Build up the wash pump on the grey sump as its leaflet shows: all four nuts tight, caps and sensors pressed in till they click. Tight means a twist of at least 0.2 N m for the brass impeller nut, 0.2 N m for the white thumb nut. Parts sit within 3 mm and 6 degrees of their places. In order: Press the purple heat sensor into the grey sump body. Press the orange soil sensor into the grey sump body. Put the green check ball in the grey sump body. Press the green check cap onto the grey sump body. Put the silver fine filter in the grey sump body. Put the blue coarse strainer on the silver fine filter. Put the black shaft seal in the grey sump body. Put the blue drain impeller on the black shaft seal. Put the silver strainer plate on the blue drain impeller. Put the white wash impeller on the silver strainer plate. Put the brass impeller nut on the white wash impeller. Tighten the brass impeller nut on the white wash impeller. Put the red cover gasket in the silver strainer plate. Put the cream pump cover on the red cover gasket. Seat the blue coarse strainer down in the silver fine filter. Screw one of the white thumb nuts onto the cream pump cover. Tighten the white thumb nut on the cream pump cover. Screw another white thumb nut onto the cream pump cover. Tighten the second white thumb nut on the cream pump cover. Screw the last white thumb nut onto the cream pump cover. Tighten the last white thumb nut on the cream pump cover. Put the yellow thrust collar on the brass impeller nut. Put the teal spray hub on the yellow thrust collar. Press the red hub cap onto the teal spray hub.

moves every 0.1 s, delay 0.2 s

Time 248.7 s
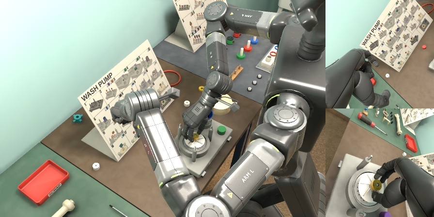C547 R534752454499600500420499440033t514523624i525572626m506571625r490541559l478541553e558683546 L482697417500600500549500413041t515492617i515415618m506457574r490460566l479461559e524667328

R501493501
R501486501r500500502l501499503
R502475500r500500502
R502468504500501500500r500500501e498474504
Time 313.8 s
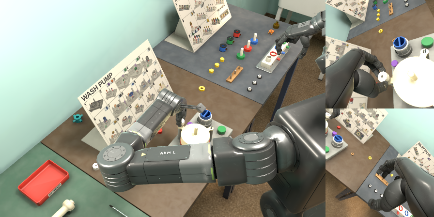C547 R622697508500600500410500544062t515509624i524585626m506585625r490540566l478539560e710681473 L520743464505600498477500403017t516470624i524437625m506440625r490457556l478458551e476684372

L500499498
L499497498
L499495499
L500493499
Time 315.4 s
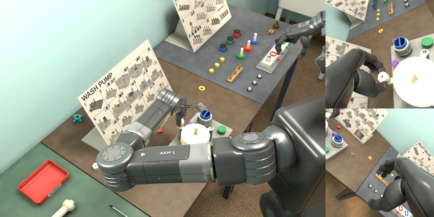C547 R622697508500600500410500544062t515509624i524585626m506585625r490540566l478539560e710681473 L520743464505600498477499403017t515470624i524437625m506440625r490457556l478458551e476684372

L501503499
L500503499
hold
hold
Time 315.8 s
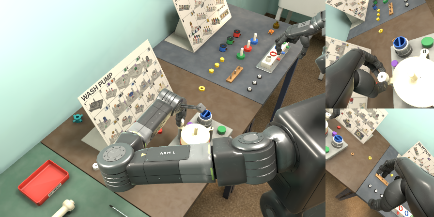C547 R622697508500600500410500544062t515509624i524585626m506585625r490540566l478539560e710681473 L520743464505600498477500403017t515470624i524437625m506440625r490457556l478458551e476684372

hold
L500503498
hold
L501503498
hold
L500503498
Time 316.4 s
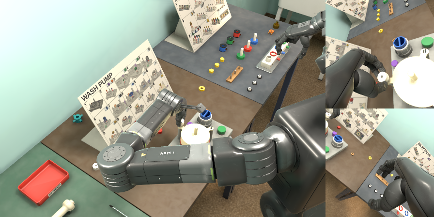C547 R622697508500600500410500544062t515509624i524585626m506585625r490540566l478539560e710681473 L520743464505600499477500403017t515470624i524437625m506440625r490457556l478458551e476684372

hold
hold
hold
L501503497t500488497i498510497m501502500
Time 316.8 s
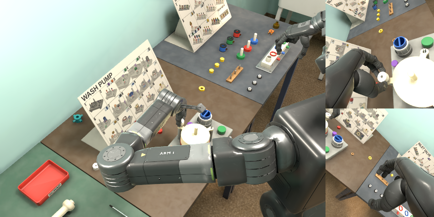C547 R622697508500600500410500544062t515509624i524585626m506585625r490540566l478539560e710681473 L520743464505600499477500403017t515470624i524437625m506440625r490457556l478458551e476684372

hold
L501503498
hold
L500503499
hold
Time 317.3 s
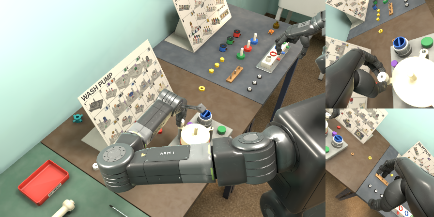C547 R622697508500600500410500544062t515509624i524585626m506585625r490540566l478539560e710681473 L521743464505600499477500403017t514470624i524437625m507439625r490457556l478458551e476684372

Lt502489497m500503499
hold
hold
L499503498
hold
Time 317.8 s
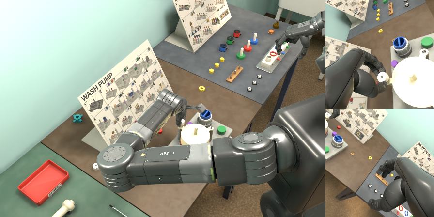C547 R622697508500600500410500544062t515509624i524585626m506585625r490540566l478539560e710681473 L521743464505600499477500403017t514470624i524437625m507439625r490457556l478458551e476684372

L499503497
hold
L498503497
hold
